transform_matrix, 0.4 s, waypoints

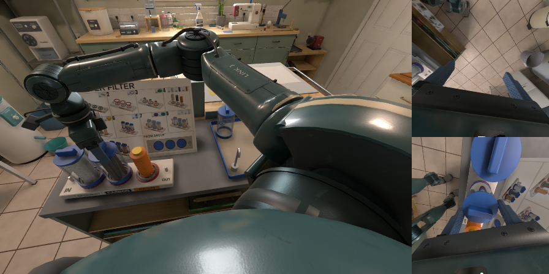R 506 -43 1050, 0 0 -100, 98 -19 0, 75. L 330 419 1206, 0 0 -100, 0 100 0, 110. Base. Head -45 46. Camera 86 -57 1403, 49 -49 -72, -71 -71 0
right matrix: 0.185 0.983 0.001 0.506 0.983 -0.185 0.005 -0.043 0.005 0.000 -1.000 1.050; gripper: 0.075
left matrix: -1.000 -0.002 0.001 0.330 -0.002 1.000 -0.001 0.419 -0.001 -0.001 -1.000 1.206; gripper: 0.110
base: 0.000 0.000 0.000
head: -0.784 0.798

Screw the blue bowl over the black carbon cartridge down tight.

right matrix: 0.186 0.983 0.001 0.507 0.983 -0.186 0.005 -0.044 0.005 0.000 -1.000 1.049; gripper: 0.090
left matrix: -1.000 -0.002 0.001 0.330 -0.002 1.000 0.000 0.419 -0.001 0.000 -1.000 1.206
head: -0.782 0.798
